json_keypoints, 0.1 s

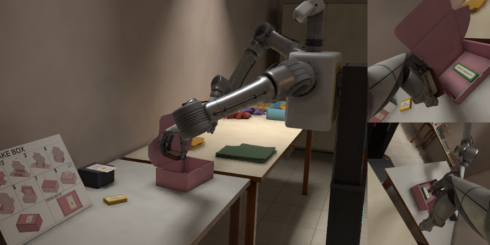R 541 -232 990, 27 9 -96, -36 93 -1, 90, tips 10 -2 134, 25 105 136, 7 104 135, -12 105 132. L 563 128 945, 4 -1 -100, -92 38 -4, 80, tips 11 -3 134, 25 -99 135, 7 -100 135, -12 -99 131. Base. Camera -173 1750 1429, 39 -90 -19, -92 -40 2
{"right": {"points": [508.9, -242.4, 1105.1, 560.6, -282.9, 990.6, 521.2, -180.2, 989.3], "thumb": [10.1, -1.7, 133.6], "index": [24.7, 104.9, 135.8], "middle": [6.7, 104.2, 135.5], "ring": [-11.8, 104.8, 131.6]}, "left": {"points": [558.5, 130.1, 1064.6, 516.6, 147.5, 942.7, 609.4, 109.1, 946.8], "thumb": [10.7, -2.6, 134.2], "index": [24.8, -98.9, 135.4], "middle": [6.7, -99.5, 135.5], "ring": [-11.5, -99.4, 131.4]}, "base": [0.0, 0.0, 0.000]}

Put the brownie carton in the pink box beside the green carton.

{"right": {"points": [508.9, -242.4, 1105.3, 560.7, -283.2, 990.8, 521.1, -180.0, 989.5], "thumb": [10.3, -1.5, 133.5], "index": [24.7, 104.7, 135.9], "middle": [6.7, 104.0, 135.5], "ring": [-11.7, 104.3, 131.6]}, "left": {"points": [556.4, 82.3, 1039.7, 520.9, 91.4, 917.7, 604.2, 71.4, 922.1], "thumb": [9.7, -12.6, 135.0], "index": [24.0, -93.3, 136.1], "middle": [6.6, -97.1, 135.4], "ring": [-11.5, -97.9, 131.5]}, "base": [-0.1, 0.0, 0.000]}
